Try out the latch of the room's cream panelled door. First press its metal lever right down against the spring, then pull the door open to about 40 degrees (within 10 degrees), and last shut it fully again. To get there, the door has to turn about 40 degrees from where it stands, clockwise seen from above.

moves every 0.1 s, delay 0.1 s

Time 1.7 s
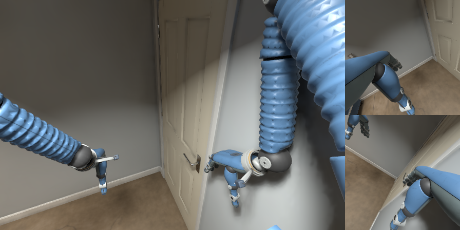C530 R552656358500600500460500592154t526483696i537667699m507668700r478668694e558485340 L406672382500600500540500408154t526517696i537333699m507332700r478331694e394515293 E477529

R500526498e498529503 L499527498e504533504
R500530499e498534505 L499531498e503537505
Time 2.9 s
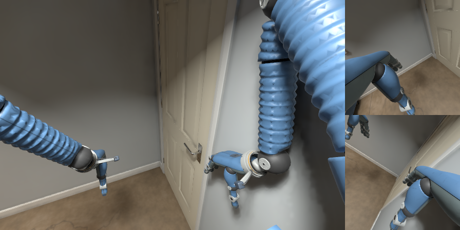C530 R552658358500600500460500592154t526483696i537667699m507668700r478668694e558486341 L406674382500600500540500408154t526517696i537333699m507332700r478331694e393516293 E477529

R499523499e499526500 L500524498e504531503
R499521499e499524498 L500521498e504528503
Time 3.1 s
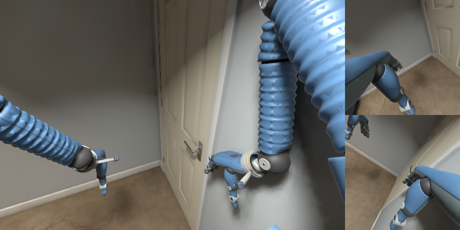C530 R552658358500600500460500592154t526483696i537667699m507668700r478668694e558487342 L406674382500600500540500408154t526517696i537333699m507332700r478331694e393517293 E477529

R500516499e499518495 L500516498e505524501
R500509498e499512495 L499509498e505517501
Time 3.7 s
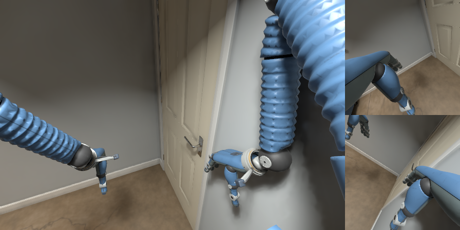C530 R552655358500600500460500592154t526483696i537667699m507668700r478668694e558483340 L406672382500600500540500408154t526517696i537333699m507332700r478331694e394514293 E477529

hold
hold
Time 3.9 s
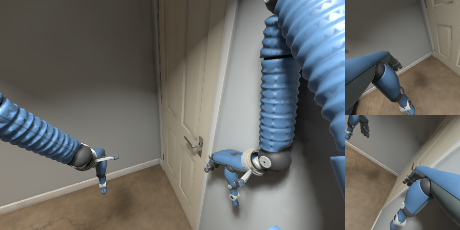C530 R552656358500600500460500592154t526483696i537667699m507668700r478668694e558484340 L406672382500600500540500408154t526517696i537333699m507332700r478331694e394514293 E477529

R500500498
R500502498
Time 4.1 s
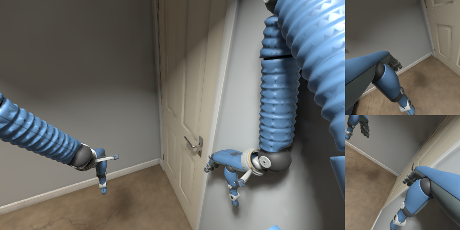C530 R552656358500600500460500592154t526483696i537667699m507668700r478668694e558484340 L406672382500600500540500408154t526517696i537333699m507332700r478331694e394514293 E477529

R499504498e498507502 Le505505502
R499505498e498508500 Le506506501
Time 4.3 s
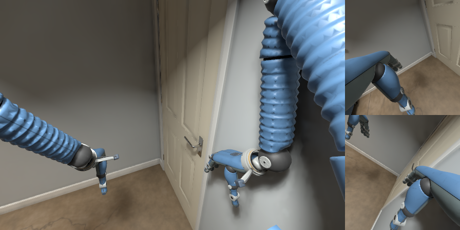C530 R552656358500600500460500592154t526483696i537667699m507668700r478668694e558484340 L406672382500600500540500408154t526517696i537333699m507332700r478331694e394514293 E477529

R499506498e498509499
R500507498e499510500 Le507505500
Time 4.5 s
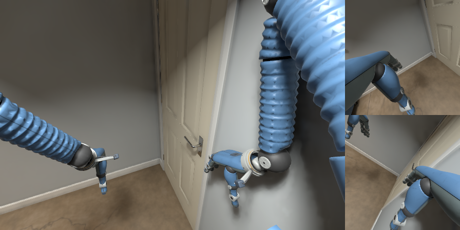C530 R552656358500600500460500592154t526483696i537667699m507668700r478668694e558484340 L406671382500600500540500408154t526517696i537333699m507332700r478331694e394513292 E477529

R500509498e499512501 Le507505500
R500511499e499514501 L499498498e508506500
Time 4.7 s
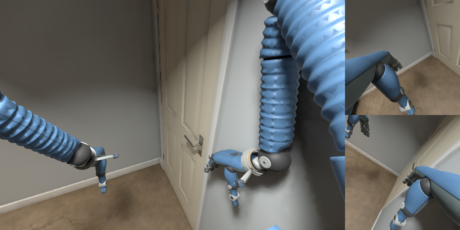C530 R552656358500600500460500592154t526483696i537667699m507668700r478668694e558484340 L406670382500600500540500408154t526517696i537333699m507332700r478331694e394512292 E477529

R500512499e499516501 Le508506500
R499514499e499517501 Le509506499
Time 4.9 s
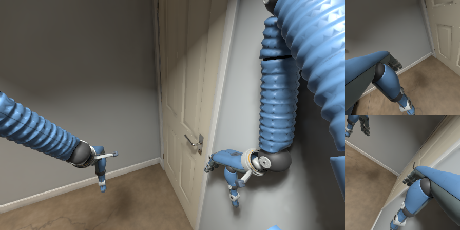C530 R552656358500600500460500592154t526483696i537667699m507668700r478668694e558485340 L406667382500600500540500408154t526517696i537333699m507332700r478331694e395510291 E477529

R499515498e498518501 Le510506499
R499516498e498520501 Le511507498
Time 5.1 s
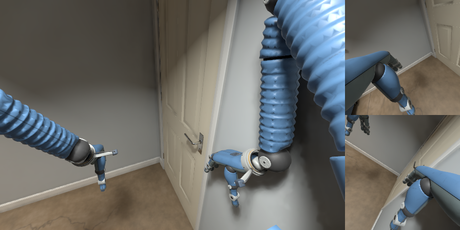C530 R552656359500600500460500592154t526483696i537667699m507668700r478668694e558484340 L406665382500600500540500408154t526517696i537333699m507332700r478331694e395508291 E477529

R500517498e498520501 Le511507498
R500518498e499522501 L499498498e512507497
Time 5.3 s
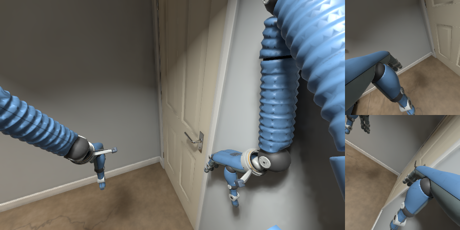C530 R552656358500600500460500592154t526483696i537667699m507668700r478668694e558485340 L406662382500600500540500408154t526517696i537333699m507332700r478331694e397505290 E477529

R500520498e499523501 Le513508497
R500521499e499525500 Le514508496
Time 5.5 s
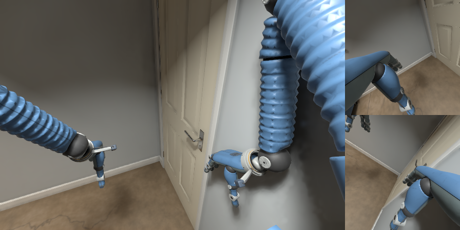C530 R552656358500600500460500592154t526483696i537667699m507668700r478668694e558484340 L406659382500600500540500408154t526517696i537333699m507332700r478331694e397503289 E477529

R499522499e499525500 Le515508496
R499523499e499526501 Le516509495
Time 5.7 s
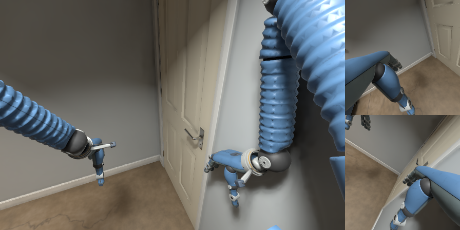C530 R552656359500600500460500592154t526483696i537667699m507668700r478668694e558485340 L406654382500600500540500408154t526517696i537333699m507332700r478331694e399499287 E477529

R499524498e499527501 Le517509495
R500525498e498529502 Le519510495
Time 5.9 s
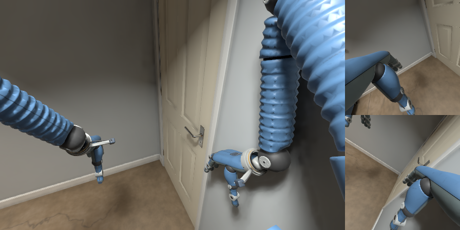C530 R552656359500600500460500592154t526483696i537667699m507668700r478668694e558484340 L406651382500600500540500408154t526517696i537333699m507332700r478331694e400496286 E477529

R500526498e498530502 Le520510495
R500527499e498530503 Le520510495
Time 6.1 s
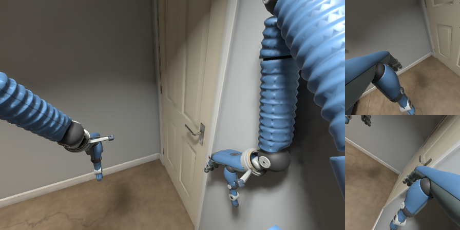C530 R552656359500600500460500592154t526483696i537667699m507668700r478668694e558484340 L406647382500600500540500408154t526517696i537333699m507332700r478331694e402492285 E477529

R500527499e499531503 Le520511495
R499528499e499531504 Le520512494
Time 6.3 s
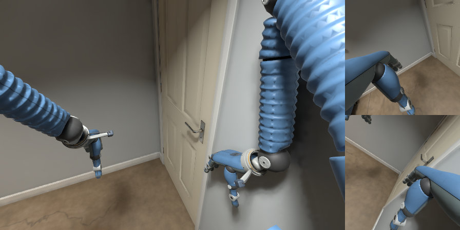C530 R552657359500600500460500592154t526483696i537667699m507668700r478668694e558486341 L406641383500600500540500408154t526517696i537333698m507332700r478331694e406488282 E477529

R499528498e499532504 Le521512494
R499527498e499531503 Le520513494
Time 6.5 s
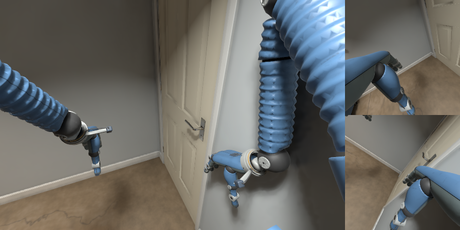C530 R552657359500600500460500592154t526483696i537667699m507668700r478668694e558487342 L406637383501600500540500408154t526517696i537333698m507332700r478331694e409485281 E477529

R500526499e499529502 Le517514494
R500524499e499528501 Le510515493
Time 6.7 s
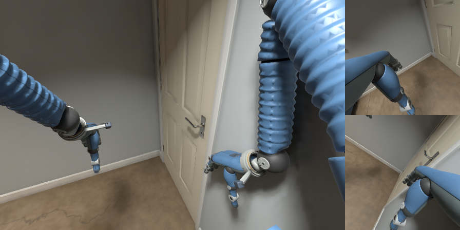C530 R551658359500600500460500592154t526483696i537667699m507668700r478668694e558487342 L406632383501600500540500408154t526517696i537333698m507332700r478331694e412482279 E477529

R500523499e499527500 Le504517492
R500524498e499527500 Le495518491
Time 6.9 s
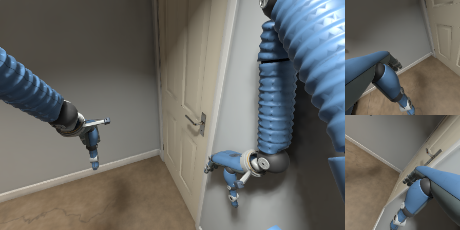C530 R551658359500600500460500592154t526483696i537667699m507668700r478668694e558486342 L406629383501600500540500408154t526517696i537333698m507332700r478331694e413479278 E477529

R500525498e499529501 Le487520490
R500526498e499530502 Le481521490
